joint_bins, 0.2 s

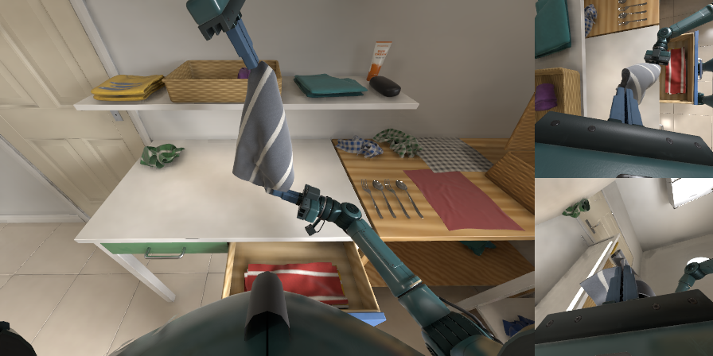R joints 17 21 -26 85 128 -51 -85, 492 -30 996, 29 94 18, -95 25 21, 2. L joints 124 23 -95 73 121 -78 -54, 532 32 1322, 25 -42 -87, -91 21 -36, 2. Torso joints 471. Base. Head 0 43. Camera 112 0 1404, 73 0 -68, 0 -100 0

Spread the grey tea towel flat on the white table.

138 149 121 144 111 134 148 0 122 138 129 138 128 134 132 0 128 128 128 128 128 128
